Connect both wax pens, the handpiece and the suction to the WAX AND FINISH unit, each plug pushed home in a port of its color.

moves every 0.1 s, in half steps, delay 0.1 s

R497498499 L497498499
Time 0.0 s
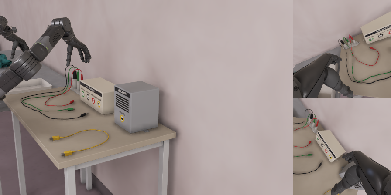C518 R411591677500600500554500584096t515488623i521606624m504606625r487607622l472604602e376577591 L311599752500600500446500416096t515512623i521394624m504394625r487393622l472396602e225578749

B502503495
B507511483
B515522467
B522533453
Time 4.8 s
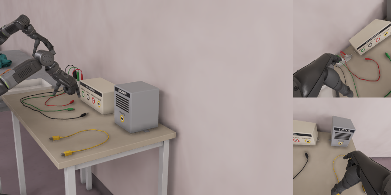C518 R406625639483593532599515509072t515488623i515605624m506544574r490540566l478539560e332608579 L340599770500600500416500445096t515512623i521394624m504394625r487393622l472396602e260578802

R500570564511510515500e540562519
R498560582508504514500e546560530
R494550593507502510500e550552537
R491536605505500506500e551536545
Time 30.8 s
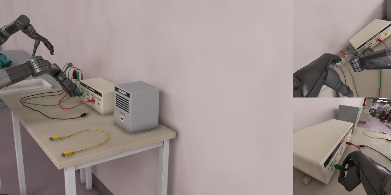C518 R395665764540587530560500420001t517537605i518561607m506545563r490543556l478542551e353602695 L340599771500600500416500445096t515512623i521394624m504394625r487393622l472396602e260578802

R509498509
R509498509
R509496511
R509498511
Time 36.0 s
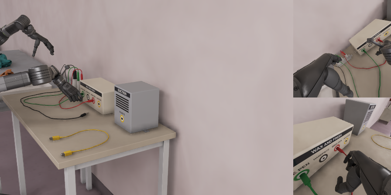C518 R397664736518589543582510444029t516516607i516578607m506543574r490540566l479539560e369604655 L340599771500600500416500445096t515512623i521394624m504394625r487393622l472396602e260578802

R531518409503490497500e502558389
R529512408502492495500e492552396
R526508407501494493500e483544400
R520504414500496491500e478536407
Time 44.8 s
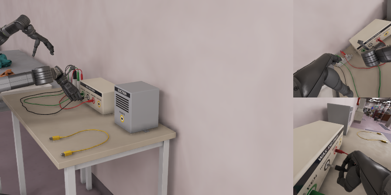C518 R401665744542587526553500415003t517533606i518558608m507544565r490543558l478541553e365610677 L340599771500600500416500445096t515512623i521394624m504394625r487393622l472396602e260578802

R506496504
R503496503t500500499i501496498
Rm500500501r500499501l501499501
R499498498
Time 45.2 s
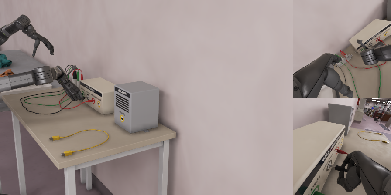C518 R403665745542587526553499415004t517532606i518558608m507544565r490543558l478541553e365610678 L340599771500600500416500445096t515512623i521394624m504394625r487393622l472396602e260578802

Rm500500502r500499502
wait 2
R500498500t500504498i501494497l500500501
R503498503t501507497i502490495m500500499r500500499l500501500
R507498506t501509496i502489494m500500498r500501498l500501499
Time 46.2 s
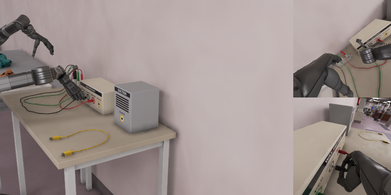C518 R404665746542587526553500415002t517533606i519557608m507544565r490542558l478541553e365611679 L340599771500600500416500445096t515512623i521394624m504394625r487393622l472396602e260578802

R514498511t503517491i504481488m500500499
R514498511t504519489i505479486m500500499
R514498511t504520489i505479485r500500499
R511498510
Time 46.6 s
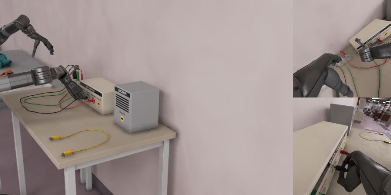C518 R406665748542587526553499415002t516534606i519557608m507545563r489543556l478541551e364611681 L339599770500600500416500445096t515512623i521394624m504394625r487393622l472396602e260578802

R509498509
R508498507
hold
R508496507
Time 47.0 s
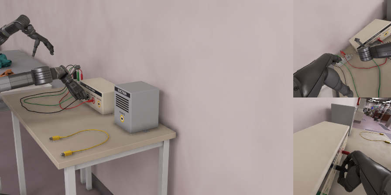C518 R407665749542587526553500415002t516534606i518557608m507545563r490543556l478541551e363612682 L340599770500600500416500445096t515512623i521394624m504394625r487393622l472396602e260578802

hold
hold
R503498503
R499498498
R497496497
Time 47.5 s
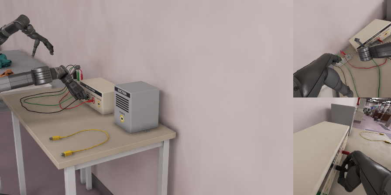C518 R407665749542587526553500415002t516534606i518557608m507545563r490543556l478541551e363612682 L339599770500600500416500445096t515512623i521394624m504394625r487393622l472396602e260578802

R495496498
hold
hold
R497496499t502514493i503484491
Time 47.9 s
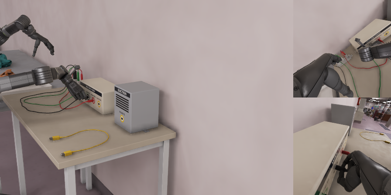C518 R407665748542587526553500415002t517534606i518557608m507545563r490543556l478541551e364611681 L340599771500600500417500445096t515512623i521394624m504394625r487393622l472396602e260578802

R500498500t501505498i501494498
Rt500499500i499500500
R500498500t500499500i500501500
R500498500t500498500i500501499
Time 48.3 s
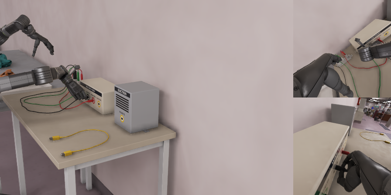C518 R407665748542587526553500415004t517533607i518559609m507545563r490543556l478541551e364611682 L340599771500600500416500445096t515512623i521394624m504394625r487393622l472396602e260578802

R497494499t500497500i500501499
R490478493500496500500t500494501i499506499m500499502r500499501l500499501
R483464488500494500500t499489500i498513499m500499506r500499502l501498503
R473458479500492500500t498487501i498517499m500498507r500498506l501498505
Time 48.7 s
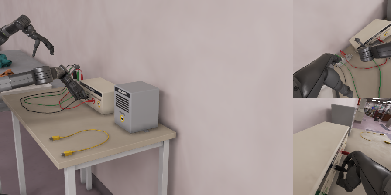C518 R406664748541587526554500416009t517529607i518561608m507545563r490543556l478541551e364610681 L340599771500600500416500445096t515512623i521394624m504394625r487393622l472396602e260578802

R467464475500492500500t498490501m500499507r500499504
R463470471500492500500t499495500i499506500m500500506
R461474472500494500500r500498503l500500502e504472470
R459474472500494500500r500498503e496458471
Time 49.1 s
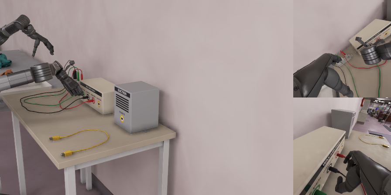C518 R400656744540587529559499419029t515516608i516578607m507543572r490541561l478539556e365605674 L340599771500600500416500445096t515512623i521394624m504394625r487393622l472396602e260578802

R460476474499492503500r500499503e495456474
R468480477499492503500l501500502e494460476
R479488483500494500500r500501501e495474485
R490496492500496500500r500501501e499490492
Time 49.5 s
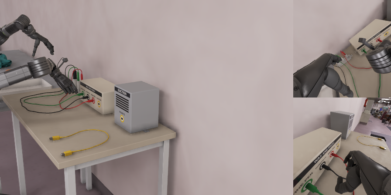C518 R392652739538587531563500423029t516516607i516578607m507544574r490539564l478539558e365596668 L340599771500600500416500445096t515512623i521394624m504394625r487393622l472396602e260578802

Rr500501501l500500501e498496501
hold
Rr500500501
hold
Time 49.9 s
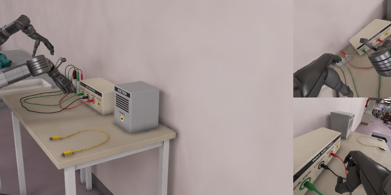C518 R391652738537587531565500424029t515516607i516578607m507544574r490540566l478539559e364595667 L340599771500600500416500445096t515512623i521394624m504394625r487393622l472396602e260578802

hold
hold
hold
B500499500
B499494500
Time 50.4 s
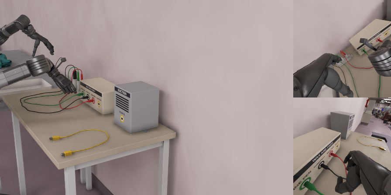C518 R391651738537587531565500424029t515516607i516578607m507544574r490540566l478539559e364594667 L340599771500600500416500445096t515512623i521394624m504394625r487393622l472396602e260578802

B499488500
B498482500
B498475500
B497469500
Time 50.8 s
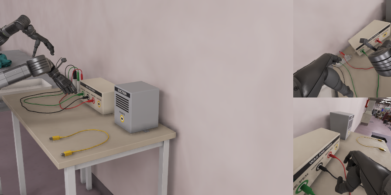C518 R394651733537587531565500424029t515516607i516578607m507544574r490540566l478539559e368595660 L342599766500600500416500445096t515512623i521394624m504394625r487393622l472396602e264578795

B496464500
B495459499
B495454499
B495449500
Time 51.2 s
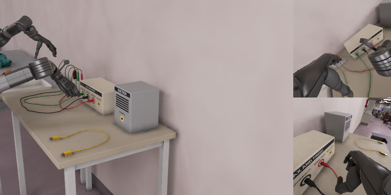C518 R401651718537587531565500424029t515516607i516578607m507544574r490540566l478539559e376594644 L350599751500600500416500445096t515512623i521394624m504394625r487393622l472396602e272578780

B495445500
B494442499
B494439499
B493435500
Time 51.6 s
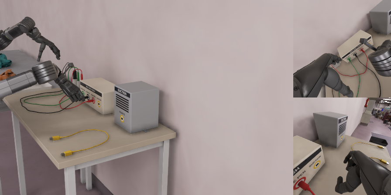C518 R411651699537587531564500424029t515516607i516578607m507544574r490540566l478539559e384594628 L360599732500600500416500445096t515512623i521394624m504394625r487393622l472396602e280578764

B493434500
B493431499
B493432499
B493431499
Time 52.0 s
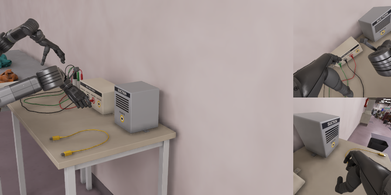C518 R425651673538587531564500423029t515516607i516578607m507544574r490540566l478539559e398594602 L373599706500600500416500445096t515512623i521394624m504394625r487393622l472396602e294578738

B493431500
B493431500
B493432500
B493435499
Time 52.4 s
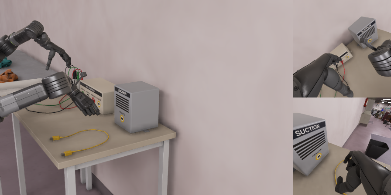C518 R439651646538587531564500423029t515516607i516578607m507544574r490540566l478539559e412594575 L388599679500600500416500445096t515512623i521394624m504394625r487393622l472396602e308578711

B493436499
B494440499
B495443500
B495447500
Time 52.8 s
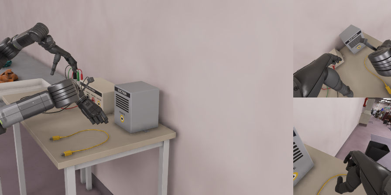C518 R452651620538587531564500423029t515516607i516578607m507544574r490540566l478539559e424594550 L401599653500600500416500446096t515512623i521394624m504394625r487393622l472396602e321578686

B495452500
B495457499
B496462499
B497467500
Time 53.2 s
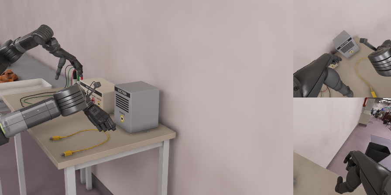C518 R462652601537587531564500423029t515516607i516578607m507544574r490540566l478539559e434594531 L411599634500600500416500446096t515512623i521394624m504394625r487393622l472396602e331578667

B497473500
B498479500
B498485500
B499491500
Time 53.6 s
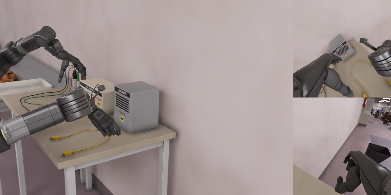C518 R468652590538587531564500423029t515516607i516578607m507544574r490540566l478539559e440595520 L417599623500600500416500446096t515512623i521394624m504394625r487393622l472396602e336578656

hold
hold
hold
hold
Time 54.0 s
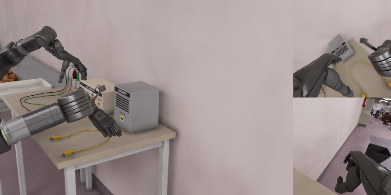C518 R468651589538587531564500423029t515516607i516578607m507544574r490540566l478539559e441594517 L417599622500600500416500446096t515512623i521394624m504394625r487393622l472396602e337578654

hold
hold
hold
hold
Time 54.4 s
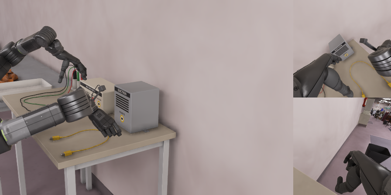C518 R468651588538587531564500423029t515516607i516578607m507544574r490540566l478539559e441594517 L417599622500600500416500446096t515512623i521394624m504394625r487393622l472396602e337578654

hold
Li499500500m500510500r500504501
Li497500500m500534493r500524499l501512505
Li495500500m501555471r501558481l504543504
Li495500500m502549457r502560455l507563481
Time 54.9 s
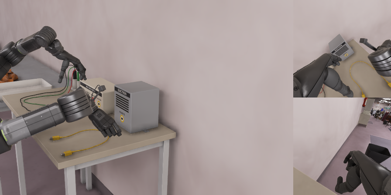C518 R468651588538587531564500423029t515516607i516578607m507544574r490540566l478539559e441594517 L417599622500600500416500446091t515512623i519394624m504417622r487409622l473403606e337578654

Lm502527461r503538450l506550456
Lm501508479r501511464l503523458
Lm500502493r501501486l500501475
Lm500501495r500500495l500499494
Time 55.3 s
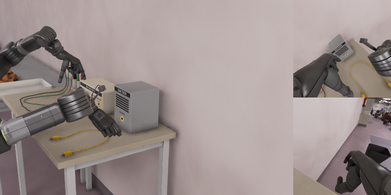C518 R468651588538587531564500423029t515516607i516578607m507544574r490540566l478539559e441594517 L417599622500600500416500446072t515512623i515395624m506456579r490460569l479462566e337578654

Lt500499500i500504501m500500496l500499496
R502490486499498503500 L500510491497506499500t500494502i500512502r500499498
R504478470497494503500 L501528482497512497500t500488501i500517501
R508464450495492504500 L503540477491520495500t500485501i500514501l501500499
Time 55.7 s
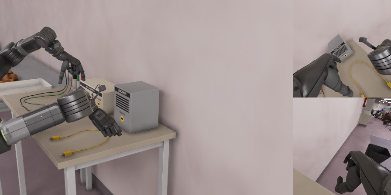C518 R468650587536588531565500424029t515516607i516578607m507544574r490540566l478539559e441594516 L417601621500600499414500448065t515509624i515403625m506456574r490460566l478461560e337578654

R510454436494492507500 L503544477489528494500i500511500
R516444425494494507500 L503546477486534493500t500490500i500505500
R522438418494494507500 L503546477486534493500t500495500i500504500
R532434415494492505500 L502546475484532494500t500495500i500503500
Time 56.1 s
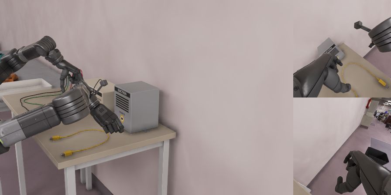C518 R472639571530591529569500428029t515516607i516578607m507544574r490540566l478539559e441589498 L418612615504599489405500470042t515493625i515416625m506456574r490459566l479461560e336590662

R541434420494492505500 L504546474483532497500t500497500
R548434428494492505500 L504546476483534497500t500497500e493552523
R555432431494494507500 L505548478484534498500t500501500e496552520
R555432431494494505500 L505546478484534498500t500494499i500508499m500500499l500500499e502550514
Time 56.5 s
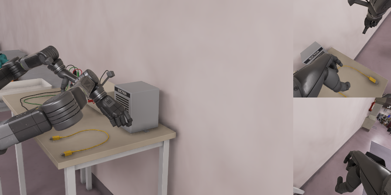C518 R480627558525593527573500432029t515516607i516578607m507544574r490540566l478539559e438587485 L419621611502597478400500491038t515490625i515419626m506456574r490459566l479461560e335598665

R555434431494492505500 L505546478484532498500t500498500i500500499m501500500l500501500
R555434431494492505500 L503530483488522499500i500498500m501500500l500500501
R555432431494492505500 L502514490496510500500m500500501l500500501
R549438438495494502500
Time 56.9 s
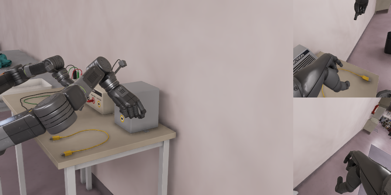C518 R491613543519595524577500436029t515516607i516578607m507544574r490540566l478539559e435586476 L420629607497595469400501510035t515488625i515419625m507456574r490459566l479461560e335608668

R540450449495494502500
R529464463495494502500
R519476474496496502500
R509486487 L498498496
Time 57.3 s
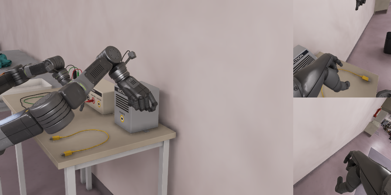C518 R499604534516596521579500439029t515516607i516578607m507544574r490540566l478539559e434585474 L420629607497595469401501510036t515488625i515418625m506456575r490459566l479461560e336608668

hold
hold
hold
hold
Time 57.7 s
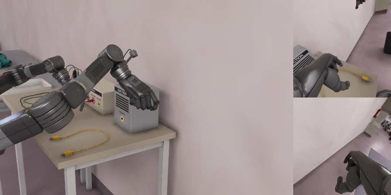C518 R500602533516597521580500439029t515516607i516578607m507544574r490540566l478539559e434584474 L420629607497595469401500510036t515488625i515418625m506456575r490459566l479461560e336608668

hold
hold
L498498496
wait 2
L498498496
L498500496501502502500
L502512495501508506500
L509528491499518512500
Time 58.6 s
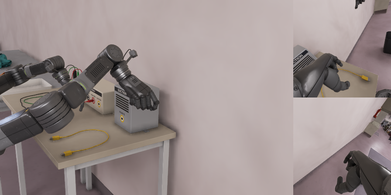C518 R500602533516597521580500439029t515516607i516578607m507544574r490540566l478539559e434584474 L420629607496595469401499511036t515488625i515418625m506456575r490459566l479461560e336608668

L516548486496528515500e544540486
L520562480493536519500e557554481
Re496494502 L518574472488546521500e565566473
R498498496 L515578465480552520500e565574464
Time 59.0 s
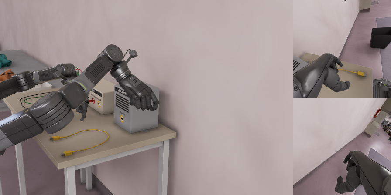C518 R500603533516597521580500439029t515516607i516578607m507544574r490540566l478539559e434585474 L422640604477592469406488533036t515488625i515418625m506456575r490459566l479461560e344615665

L508578459475552513500
L504578456472552511500
L502566460469546505500
L499552463470536502500
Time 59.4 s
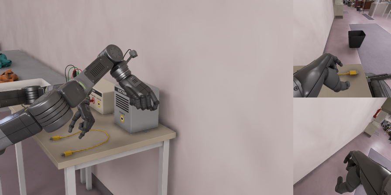C518 R500602533516597521579500439029t515516607i516578607m507544574r490540566l478539559e433583474 L424656595455582465427489568036t515488625i515418625m506456575r490459566l479461560e356630657

L498538470476526500500
L496520482485514500500
L497506493
L497500499499500498500
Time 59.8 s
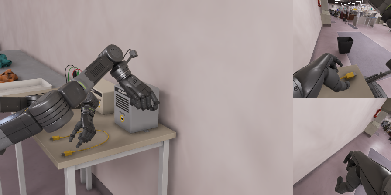C518 R500602533516597521580500439029t515516607i516578607m507544574r490540566l478539559e433583474 L423663590448576461439500579036t515488625i515418625m506456575r490459566l479461560e361641650

L499498498
hold
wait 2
L498498501
hold
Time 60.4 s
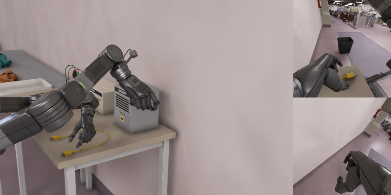C518 R500602533516597521580500439029t515516607i516578607m507544574r490540566l478539559e433583474 L423663590449577461439500579036t515488625i515418625m506456575r490459566l479461560e361641650

hold
hold
L497498499
hold
hold
L497498499
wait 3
L491508491501502502500t500495500i500505500
L484518483
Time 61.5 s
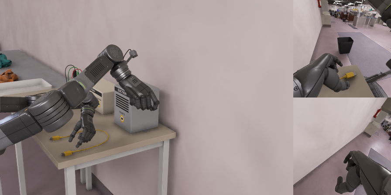C518 R500602533516597521580500439029t515516607i516578607m507544574r490540566l478539559e433583474 L423663590449577461439500579036t515488625i515418625m506456575r490459566l479461560e361641650

L480526480500502500500t500495500i500505500
L482528484500502500500t500496500i500505500
L485528487500502500500t500496500i500505500
L489524490500502500500t500496500i500505500
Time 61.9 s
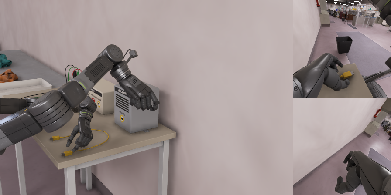C518 R500602533516597521580500439029t515516607i516578607m507544574r490540566l478539559e433583474 L420668587448576462440500580028t515483625i515424625m506456575r490459566l479461560e360644651

L490518493t500496500i500505500
L494510496t500495500i500505500e498500501
L497504497t500495500i500505500
Lt500495500i500505500
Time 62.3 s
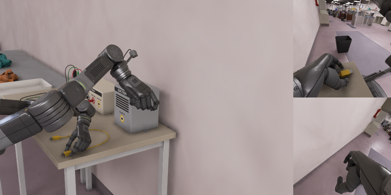C518 R500602533516597521580500439029t515516607i516578607m507544574r490540566l478539559e433583474 L418673586447576462441500581020t516478625i515430625m506456575r490459566l479461560e359647651

Lt499495500i500505500
Lt499494500i500505500
Lt499494500i500505500
Lt499494500i500506500
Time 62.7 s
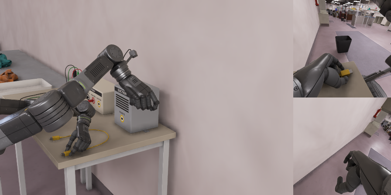C518 R500602533516597521580500439029t515516607i516578607m507544574r490540566l478539559e433583474 L418673586447576462441500581012t516472625i516436626m506456575r490459566l479461560e359646651

Lt499494500i501506500
Lt499496499i500503499m500500499l500500499
Lt500492497i501507497m500500498r500500499l500500498
Lt500488496i502511496m500500497r500500497l501500497
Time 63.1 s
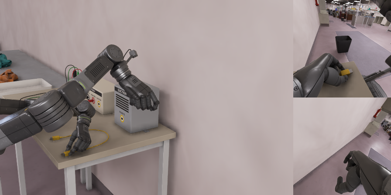C518 R500602533516597521580500439029t515516607i516578607m507544574r490540566l478539559e433583474 L418672586448576462441500581007t516469626i516439626m506456575r490459566l479461560e359646651

Lt499492497i501507497m500500497
Lt499495499i500504499m500500497r500500497l501499497
L498498501m500500497r500500497
L498492505m500500497
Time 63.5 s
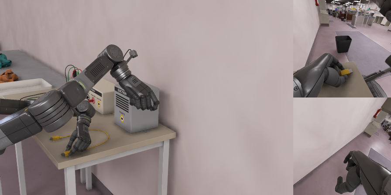C518 R500602533516597521580500439029t515516607i516578607m507544574r490540566l478539559e433583474 L418673586447576462441500581006t516469625i516439625m506456571r490460563l479461557e359646651

L498484510m500500497r500499498l500500499
L497468519500492500500
L497456528500484500500
L495450533500474500500
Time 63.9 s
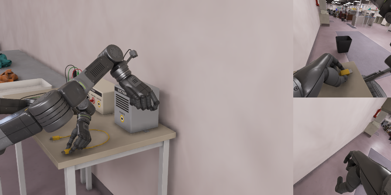C518 R500603533516597521580500439029t515516607i516578607m507544574r490540566l478539559e433583474 L418668589449576460438499579007t515469625i515439626m506456568r490459560l479460555e356644654

L493454534500468500500
L495470522500476500500
hold
hold
